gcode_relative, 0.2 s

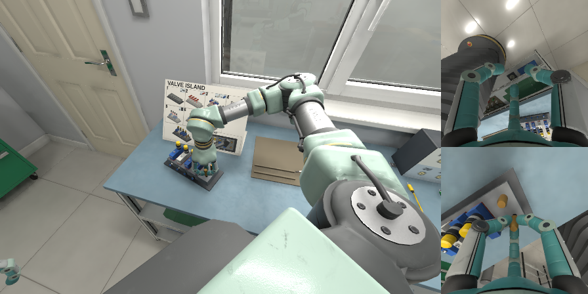R 443 -252 845, -1 1 -100, -78 63 2, 10, tips 0 -13 147, 11 5 146, -12 6 146. L 391 290 960, 0 1 -100, 86 51 0, 41, tips 0 28 146, 25 -14 147, -25 -15 147. Base. Head -38 46. Camera 89 -49 1400, 55 -43 -72, -61 -79 0

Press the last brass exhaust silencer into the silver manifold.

T1 G91 G1 X1.7 Y-0.8 Z0.0 A0.0 B0.0 C0.0 S0.0
T1 M100 (thumb) 0.0 0.2 -0.9
T2 G91 G1 X0.0 Y0.0 Z0.0 A0.0 B0.0 C0.0 S41.6
